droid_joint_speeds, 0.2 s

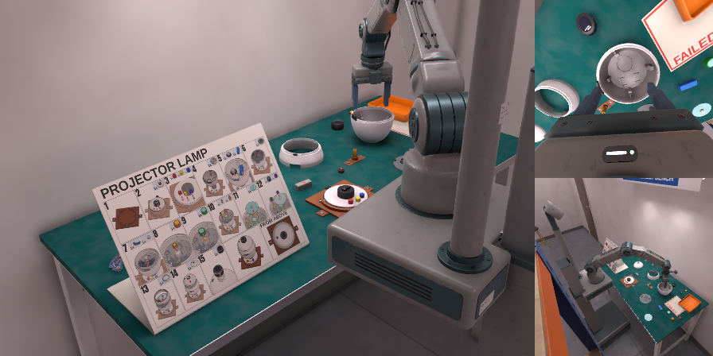R joints 45 57 3 68 -3 55 -3, 534 -447 126, 1 0 -100, -63 -77 0, 84. Torso joints 589. Base. Camera -414 937 790, 63 -61 -48, -72 -69 -5

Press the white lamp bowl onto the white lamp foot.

[-0.01, 0.10, -0.08, -0.19, 0.09, 0.09, 0.29, 0.24, 0.000, 0.000, 0.000, 0.00]
